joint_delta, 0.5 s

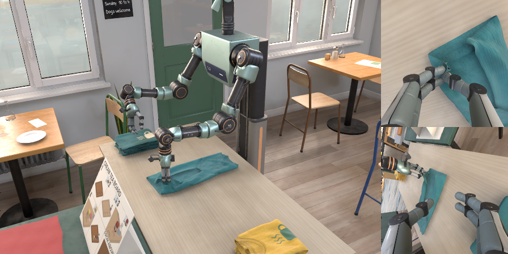R joints 26 4 77 51 -99 71, 558 -100 196, 1 73 -69, 47 -61 -64, 40, tips 0 -29 146, 12 28 147, -12 28 147. L joints 20 1 76 1 -96 64, 531 246 68, 0 0 -100, -44 -90 0, 0, tips 0 4 142, 12 -7 145, -12 -6 145. Torso joints 821. Base. Camera 997 1612 1035, -36 -82 -43, -91 42 -4

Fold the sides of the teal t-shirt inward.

R500500500500500500501t500500500i500500500m500500500 L504511503510492517500t500485492i500514494m500514494
